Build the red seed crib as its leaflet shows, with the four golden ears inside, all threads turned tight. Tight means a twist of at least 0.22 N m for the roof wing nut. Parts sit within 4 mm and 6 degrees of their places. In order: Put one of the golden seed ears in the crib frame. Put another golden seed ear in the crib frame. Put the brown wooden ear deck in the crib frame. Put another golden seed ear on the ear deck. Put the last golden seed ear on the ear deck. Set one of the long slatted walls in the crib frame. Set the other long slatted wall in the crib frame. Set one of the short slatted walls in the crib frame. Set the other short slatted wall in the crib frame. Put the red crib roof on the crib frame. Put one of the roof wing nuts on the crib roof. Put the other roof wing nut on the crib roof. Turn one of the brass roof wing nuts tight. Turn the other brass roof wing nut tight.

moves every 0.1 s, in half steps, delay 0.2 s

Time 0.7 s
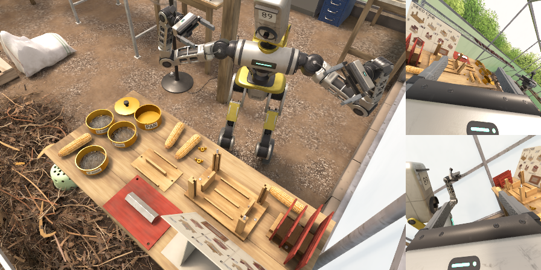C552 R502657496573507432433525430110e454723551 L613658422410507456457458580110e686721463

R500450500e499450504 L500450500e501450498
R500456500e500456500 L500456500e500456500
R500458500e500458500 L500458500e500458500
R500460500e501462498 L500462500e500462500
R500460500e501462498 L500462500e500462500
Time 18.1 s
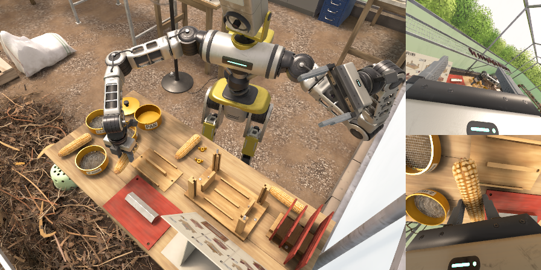C552 R426736390500600500595500470041e416673461 L567616360408507461462458582110e642678397

B510500528
L497500501 B505500515
R497500503 L496498501
hold
hold
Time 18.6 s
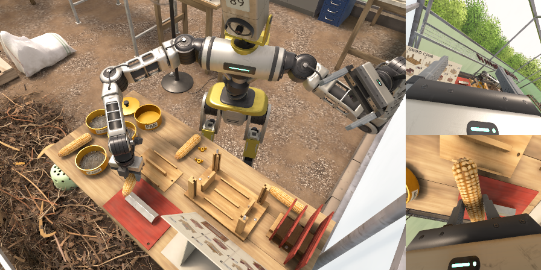C552 R433736375500600500598500479041e417673445 L576616358412507453454458578110e648678402

hold
hold
R512492502500508500500 L501516496501494496500
R527484503500516500500 L501536490503486491500
R542478502500524500500 L505556480507478486500
R554476502500530500500 L507572475510474484500
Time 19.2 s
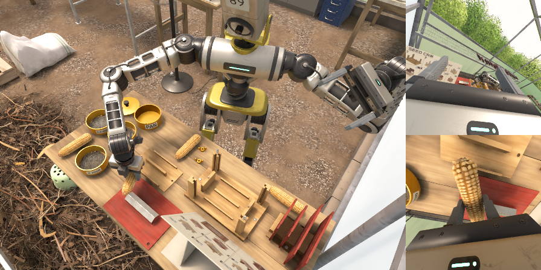C552 R435735376500600500597500475041e417673446 L576618357414509450451458576110e649678404

R562474504500534500500 L507578475510472482500
R564474505500536500500 L510580476513470481500
R564474505501536498500 L513582479515468482500
R562474504501536498500 L515582482514470484500
R562472504500536500500 L513582486514470484500e507504515
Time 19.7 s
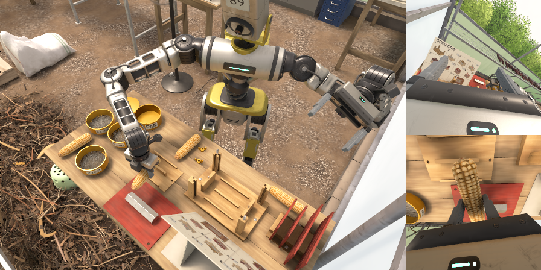C552 R451728377500600500585500447041e419672441 L578639351433528431427461556110e654680412

R564472505500536500500 L514582490516470484460
R564474505500536500500 L513582494518470485460
R563476502501536498500 L512584496517470487462
R563476502501536498500 L511582498519470488500
R565476501500536500500 L511582499521470488500
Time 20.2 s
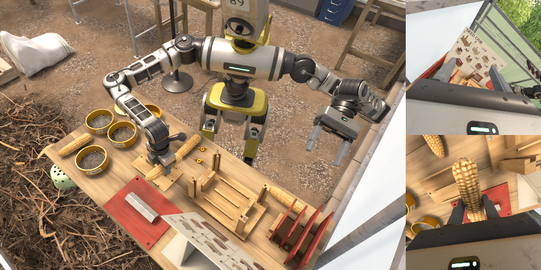C552 R468721378500600500562500421041e424672433 L582662347460547421409468526056e656679416

R566478499500536500500 L511582504518468489500
R566482499500536500500 L511584506520470492500
R566484499500538500500 L508582509522470493500
R566486497501538498500 L504580512522470493500
R567492495501536498500 L502580513522470493500e467528472
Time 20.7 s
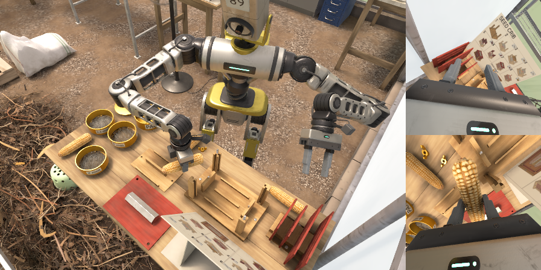C552 R486716378500600500531500405041e433671423 L585685348489564424403475493054e651684409

R568496494500536500500 L501582515521470494500e476514477
R568502492500536500500 L500580519522470497500e479504476
R566508491500536500500 L499580523522470497500e479504476
R563514488498536499500 L495578526522470499500e476510479
R562522485498536499500 L492578529523470501500e475510481
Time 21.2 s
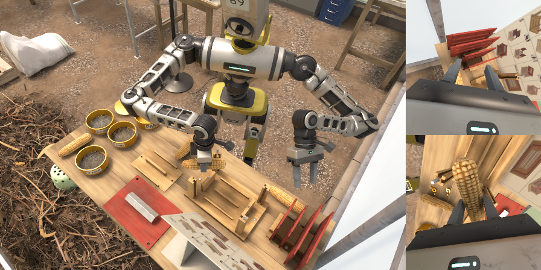C552 R505715376500600500496500400041e446672413 L585708352513578439409485461054e643688402

R558530484501536498500 L489576532523470501500e476508479
R555536483501536498500 L489572532522470503500e477506481
R549542481498536499500 L485568533521472505500e478506484
R544544481498534499500 L484560535520474505500e480504485
R537546483500532500500 L486544527514480503500e485502488
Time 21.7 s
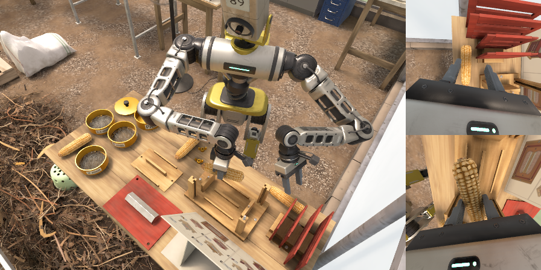C552 R522723372500600500462500408041e461677407 L583729361527589463425495434054e637691397

R529542483500530500500 L490528518508488503500e491504495
R522532486498522499500 L495512509504494501500e497502497
R513522492498514499500 L499504504
R506510496
R502502501500502500500
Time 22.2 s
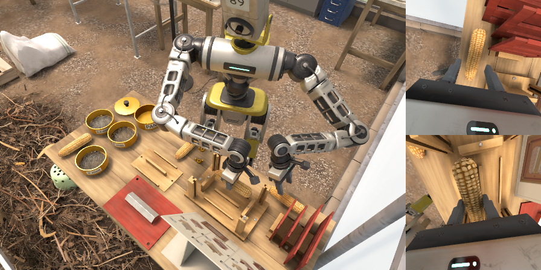C552 R530734367500600500439500421041e469682406 L580738366529592475435500424054e634691396

hold
hold
R498514499
R496530501
R496542501
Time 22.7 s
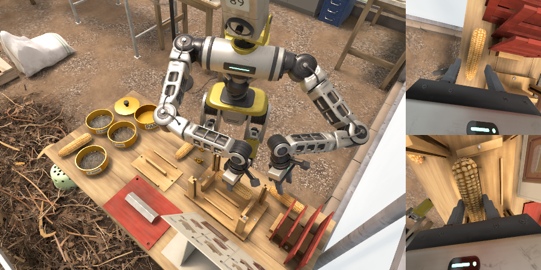C552 R531735367500600499437500422041e469683406 L580738366529592475435500424054e634691396

R497546501
R500540500
R500532500
R500526500
R500518500
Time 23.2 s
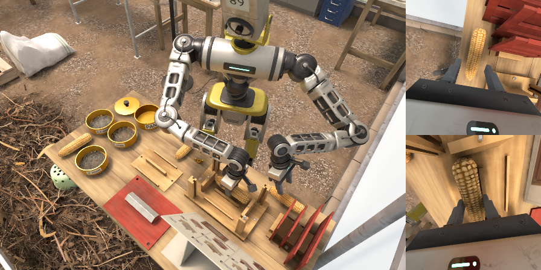C552 R530746367500600500437500422041e470688408 L580738366529592475435500424054e635691396

R500508500
R500502500
hold
hold
R500500500500500500510 L502514494e504494499
R500500500500500500507 L505532491499502502500e508488501
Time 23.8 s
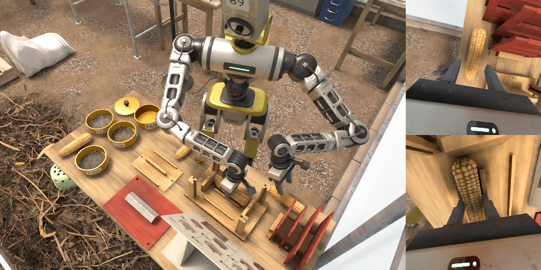C552 R530750367500600499437500422041e470689408 L580738366529592475435500424054e635691396

L508542488e509494505
L511546487500502500500
L510546489
L511542491
L510532491
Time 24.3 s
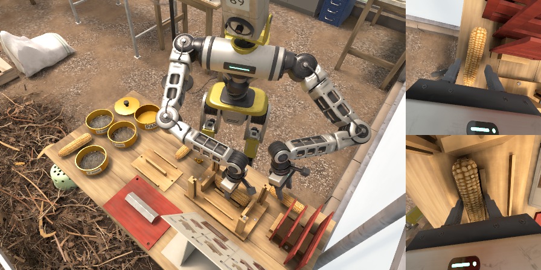C552 R530750367500600499437500422048e470689408 L582747363528593475434500425054e636691397

L506522494
L503510497
hold
hold
L500500500500500500482
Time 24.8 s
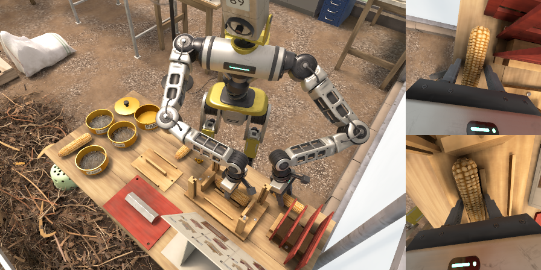C552 R530750367500600499437500422048e470689408 L584754362528593475433500425054e636692398

hold
hold
hold
hold
L500500500500500500493
L500500500500500500504
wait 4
R500478500 L500478500
R500456500 L500454500
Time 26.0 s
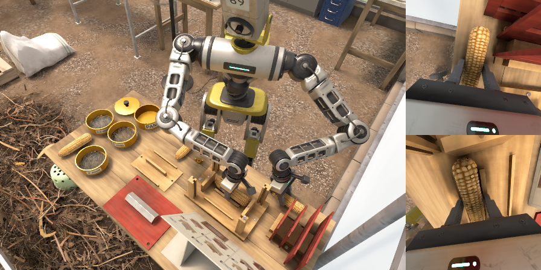C552 R530750367500600499437500422048e470689408 L584754362528593475433500425041e636692398

R497450501 L497432501
R495454502499500497500 L497418503
R485456506498500495500 L491406508e500468481
R471452511494500492500 L482400515e492450468
R450448523489500488500 L467402522e479442457
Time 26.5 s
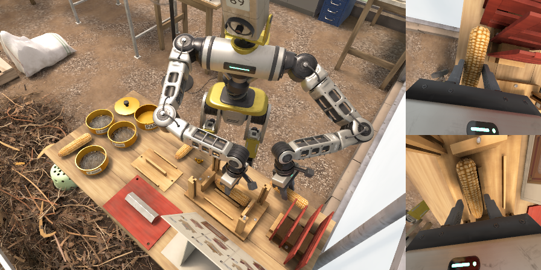C552 R529739368502600499437500422048e466684407 L584737362528593475433500425041e637686395

R432444532487500483500 L455410527e464440452
R419452538487500483500 L438426527502500501500e446442448
R412466542487500483488 L424442525e428440446
R409484545487500483500 L414460515500498500500e416440448
R408498547487500483500 L406474504e405436455
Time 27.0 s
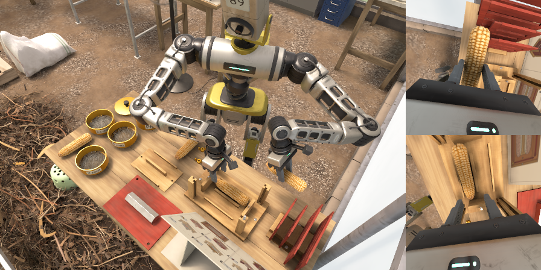C552 R512725376515598487437499422048e438682421 L571714369528593475433500426041e625670382

R409512545488500481500 L400490489500498500500e398440465
R409524545488500481500 L398504476e400440476
R409532543487500483500 L405520463e405454487
R412536542487502483500 L411534457499498502500e412486493
R413538538485502482500 L417550457
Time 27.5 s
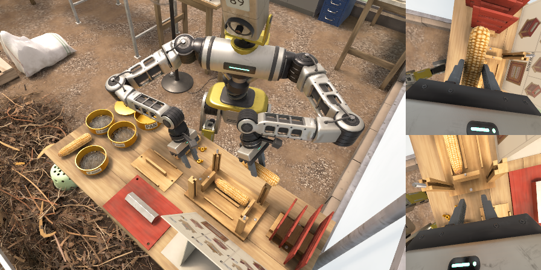C552 R486727388532591474437500422036e415680456 L545710367529593476435501424041e598654373

R411540537485500482500 L427564460
R407536536487500483500 L440574471500500500500
R408532534487500483500 L453576482
R411528531485500482500 L469560492499500502500
R417520527486500485500 L482542496
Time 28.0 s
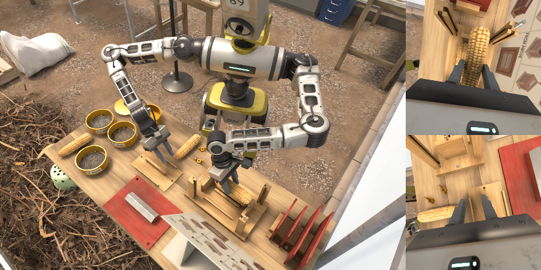C552 R461737399546580462436501423036e410668485 L524726357530593477436501423041e578662374

R436512520489500490500 L492522499
R458506511492500493500
R481502506
hold
hold
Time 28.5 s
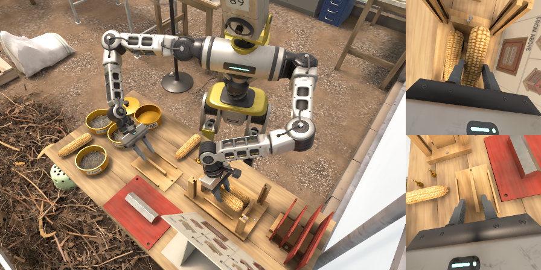C552 R444741405554571454436500424036e411663490 L521734356529593476436500423041e575666375

hold
R501498498
hold
L500506500
L500522500
L500536500
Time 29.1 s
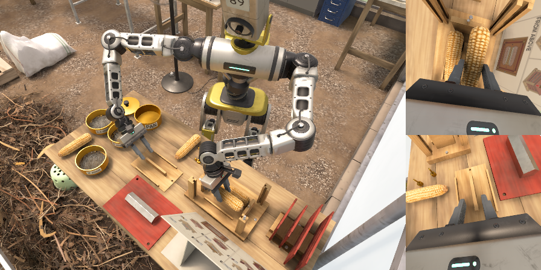C552 R444741405554571454436500423036e411663490 L521734356529593476436500423041e575666375

L500546500
L500544500
L499538502
L500528500
L500522500
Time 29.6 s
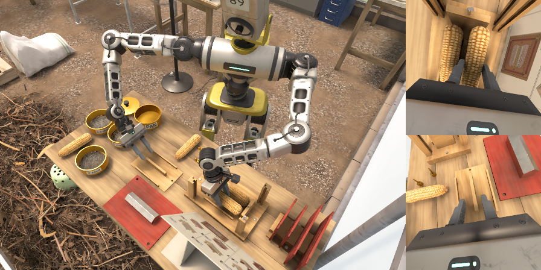C552 R444741405554571455436500423036e411663490 L521745356529593476436500423041e573672376

L500512500
hold
L500500500
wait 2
R509512492 L500502500500500500510
R518524485500498500500 L500502500500500500507
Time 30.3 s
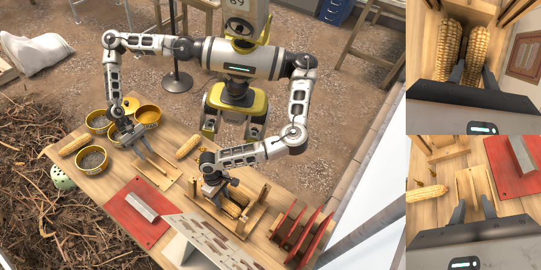C552 R444741405554571454436500423036e411663490 L521749356529593476436500423041e573674377

R524532479
R527536477
R527536477
R524532481
R518524485
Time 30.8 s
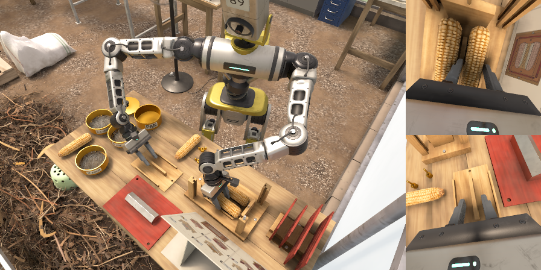C552 R449749400555570455437500423036e411672484 L521749356529593476436500423048e573674377

R512516489
R506508494
hold
hold
R500500500500500500464
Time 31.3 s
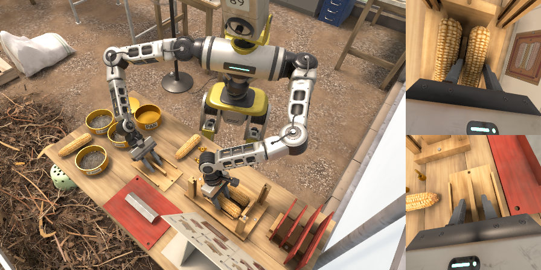C552 R453754397555571455437500423036e411676481 L521749356529593476436500423048e573674377

hold
hold
hold
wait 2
L500478500
L500456500
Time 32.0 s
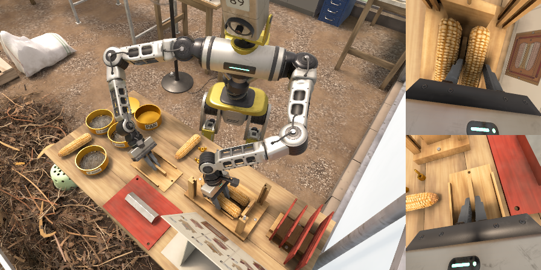C552 R453754397555571455437500423009e411676481 L521749356529593476436500423048e573674377

L500446500498504499500
L503448499499512497500
L504452493497524497500
L507458492495532496500
L509464492496536494500
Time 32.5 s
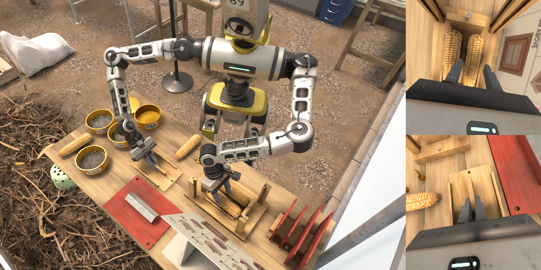C552 R453754397555571455437500423009e411676481 L521736356527592472428500430048e576666375

L510464491496536494500
L511464491495536496500
L513466492494536498500
L514468490494536498500
L517466489492534497500e540464499
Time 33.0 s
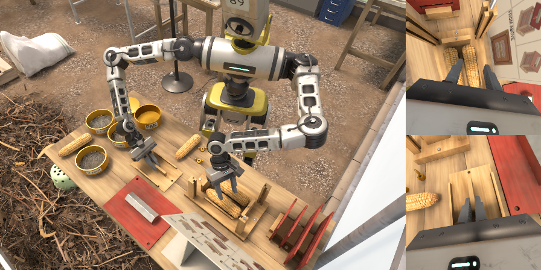C552 R453754397555571455437500423009e411676481 L524726353518589459409500459048e584658373

L518468491492534497500
R500496500 L518470491494536498500
R500476500 L520472490494536498500
R502452501 L522472491494536500500
R510428497 L523474493494536500500
